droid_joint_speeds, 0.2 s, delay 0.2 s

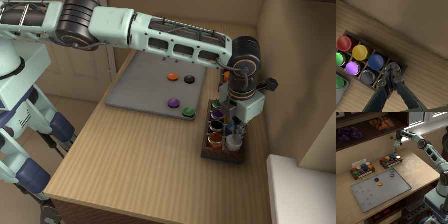R joints 18 76 38 29 -29 70 -43, 772 -80 91, 18 13 -98, 64 -77 1, 0. Torso joints 400. Base. Camera 613 -589 637, -7 72 -69, 99 12 3

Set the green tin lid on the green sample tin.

[0.12, -0.31, 0.24, 0.73, -0.25, -0.06, -0.13, 0.65, 0.003, 0.000, 0.000, 0.00]
